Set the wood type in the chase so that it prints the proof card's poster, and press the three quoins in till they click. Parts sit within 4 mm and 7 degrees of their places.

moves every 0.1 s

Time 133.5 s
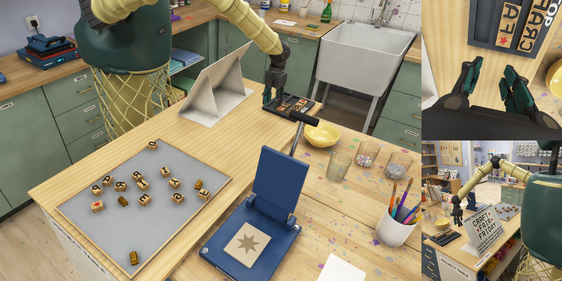C538 R572672535501600500570499429046e480539501

R453500457500505501500e464484469
R453499457500504501500e463485470
R452499457500504501500e462486472
R452500457500504501500e461488473
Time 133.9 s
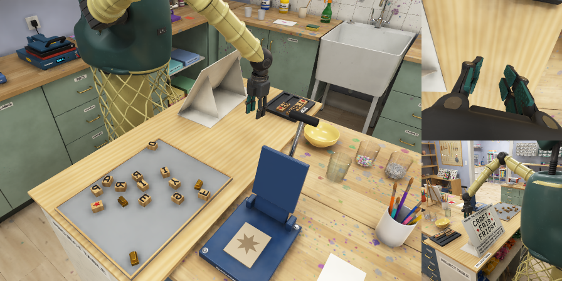C538 R548672514501600500564500423046e464532488

R453500457500504501500e460490474
R453500457500505501500e459491475
R453499457500505501500e458492476
R454499457500504500500e457493478
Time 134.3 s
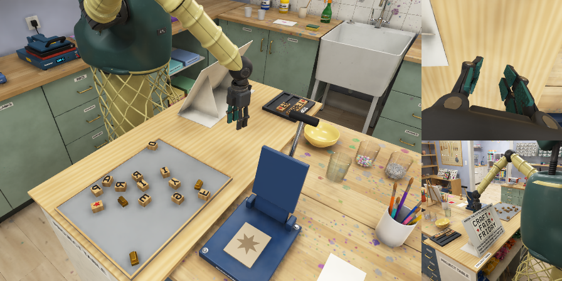C538 R526672495500600500559500419046e445527477

R454500457500504500500
R453500458500505501500
R453500458500504501500
R453499457499504501500e454498485
